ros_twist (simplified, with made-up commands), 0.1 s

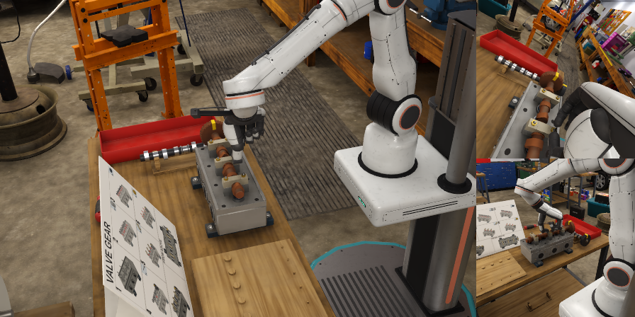R 512 -1 153, 2 1 -100, -20 -98 -1, 2, tips 25 49 155, 25 84 157, 9 62 105, -14 57 94, -30 56 84. Base. Camera 758 1172 958, -17 -81 -56, -97 24 -5

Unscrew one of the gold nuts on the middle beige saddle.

twist: {linear: {x: 0.006, y: 0.005, z: 0.000}, angular: {x: -0.01, y: 0.01, z: -2.01}}
gripper: {position: 0.002}
thumb: {thumb_x: 0.000, thumb_y: 0.000, thumb_z: 0.000}
index: {index_x: 0.000, index_y: 0.000, index_z: 0.000}
middle: {middle_x: 0.000, middle_y: 0.000, middle_z: 0.000}
ring: {ring_x: 0.000, ring_y: 0.000, ring_z: 0.000}
little: {little_x: 0.000, little_y: 0.000, little_z: 0.000}
cmd_vel: {linear: {x: 0.000, y: 0.000}, angular: {z: 0.00}}
